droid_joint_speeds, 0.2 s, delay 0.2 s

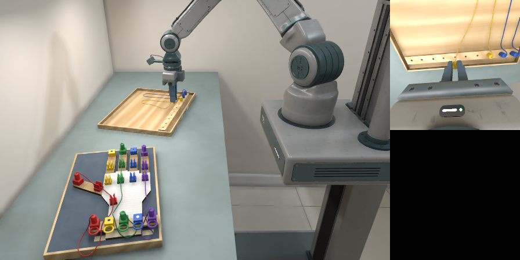R joints 62 48 37 103 -42 43 10, 481 -299 75, 0 -1 -100, -22 -97 1, 11. Torso joints 573. Base. Camera 390 839 569, 1 -87 -49, -100 0 -1

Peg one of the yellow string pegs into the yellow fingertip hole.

[-0.01, 0.02, -0.02, -0.01, 0.01, -0.01, -0.01, 1.00, 0.001, 0.000, 0.000, 0.00]
